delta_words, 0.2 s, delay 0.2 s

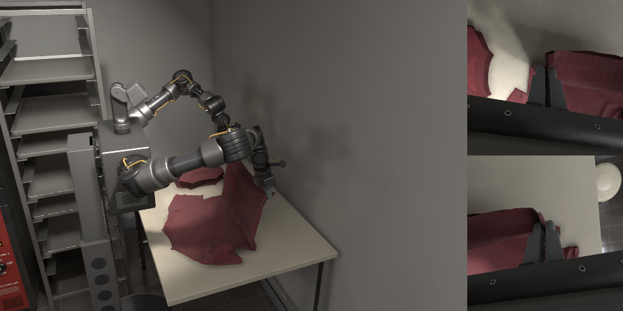R 153 826 1361, 24 97 10, 38 0 -93, 4. L -8 826 1759, 24 97 9, 38 0 -93, 3. Base. Camera 1079, 0 43 90, 100 -1 0

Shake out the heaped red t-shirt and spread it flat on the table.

R right 21 down 22 away 9 tipaway 1 tipright 2 open 1 L right 21 down 21 away 9 tipaway 1 tipright 1 open 2 B500500500
